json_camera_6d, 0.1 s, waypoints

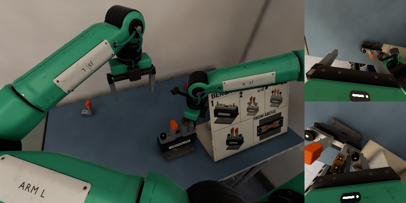R 169 99 652, 8 74 67, 49 -62 62, 30. L -59 -29 507, 2 72 70, 93 -26 24, 110. Base. Camera 648, -2 -72 -70
{"right": {"position": [0.169, 0.099, 0.652], "rotation": [-0.868, -0.277, 0.413, 0.490, -0.616, 0.617], "gripper": 0.030}, "left": {"position": [-0.059, -0.029, 0.507], "rotation": [-0.359, -0.644, 0.676, 0.933, -0.265, 0.244], "gripper": 0.110}, "base": [0.000, 0.000, 0.000]}

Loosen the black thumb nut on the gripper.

{"right": {"position": [0.168, 0.099, 0.652], "rotation": [-0.851, -0.302, 0.429, 0.519, -0.607, 0.602], "gripper": 0.030}, "left": {"position": [-0.059, -0.029, 0.507], "rotation": [-0.359, -0.644, 0.676, 0.933, -0.265, 0.243], "gripper": 0.110}, "base": [0.000, 0.000, 0.000]}
